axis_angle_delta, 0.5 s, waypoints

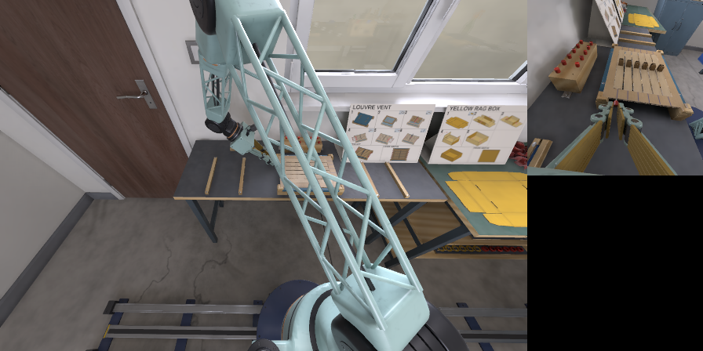R 711 165 47, 0 -70 -71, -100 0 0, 11. Base. Head 0 50. Camera 57 210 707, 64 0 -77, 0 -100 0

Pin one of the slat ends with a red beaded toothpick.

position: 0.0 -0.7 0.0; rotation: -0.58 0.15 0.80 0.1; gripper: 0.0
base: 0.0 0.0 0.0
